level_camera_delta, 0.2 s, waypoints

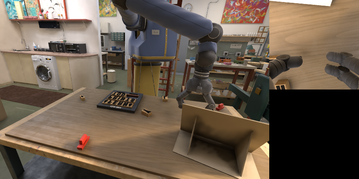R 305 327 570, -1 100 1, -88 -2 48, 47, tips 0 -35 159, 15 34 161, -15 34 160. Base. Camera 1266, 1 36 93, 100 -3 0

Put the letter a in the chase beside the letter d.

R551501469499479499501t500500500i500500500m500500500 B500500500
